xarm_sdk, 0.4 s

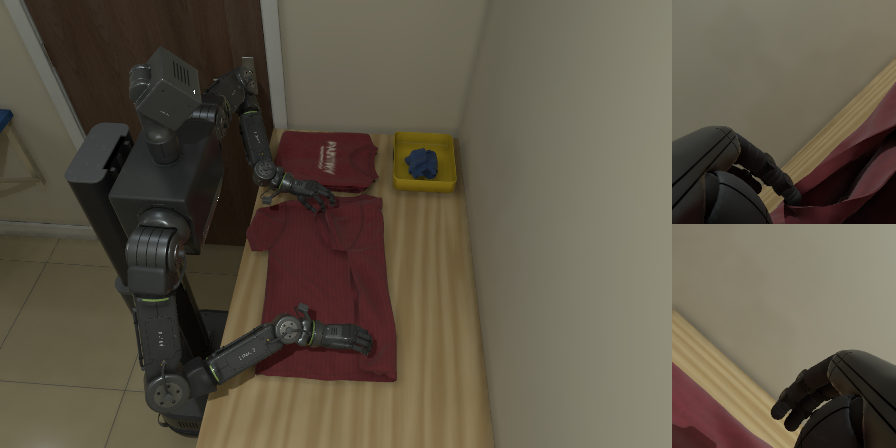R 511 -212 74, 56 3 -83, 83 4 56, 28, tips 13 19 104, 18 59 105, 3 60 105, -11 60 102, -23 62 92. L 365 238 76, 54 -10 -84, -82 15 -55, 38, tips 11 -15 105, 17 -50 106, 4 -81 105, -11 -81 102, -23 -80 90. Base. Camera 495 -840 1265, -5 65 -76, 100 8 1
right.set_servo_cartesian([511.3, -211.7, 74.3, 146.1, -0.2, 92.9])
right.set_gripper_position(294)
right.move_thumb(12.7, 19.0, 104.4)
right.move_index(17.9, 59.4, 105.1)
right.move_middle(3.3, 59.7, 105.1)
right.move_ring(-11.0, 60.0, 101.7)
right.move_little(-23.4, 61.6, 91.5)
left.set_servo_cartesian([364.7, 237.6, 76.5, -146.8, 0.0, -100.2])
left.set_gripper_position(402)
left.move_thumb(11.3, -14.8, 104.5)
left.move_index(17.5, -50.4, 105.7)
left.move_middle(3.7, -80.6, 105.0)
left.move_ring(-10.7, -81.3, 102.2)
left.move_little(-22.7, -80.3, 89.6)
base.move(0.0, 0.0, 0.0)

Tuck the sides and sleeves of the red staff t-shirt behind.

right.set_servo_cartesian([511.7, -211.7, 76.3, 146.1, -0.2, 92.9])
right.set_gripper_position(298)
right.move_thumb(12.7, 19.0, 104.1)
right.move_index(17.9, 59.3, 105.1)
right.move_middle(3.3, 60.2, 105.3)
right.move_ring(-11.0, 60.1, 101.6)
right.move_little(-23.2, 61.3, 91.5)
left.set_servo_cartesian([365.0, 237.8, 78.8, -146.9, 0.0, -100.2])
left.set_gripper_position(425)
left.move_thumb(11.2, -14.4, 104.5)
left.move_index(17.5, -54.3, 105.7)
left.move_middle(3.8, -86.6, 105.0)
left.move_ring(-10.7, -85.9, 101.7)
left.move_little(-23.3, -85.6, 87.1)
base.move(-0.1, 0.0, 0.0)
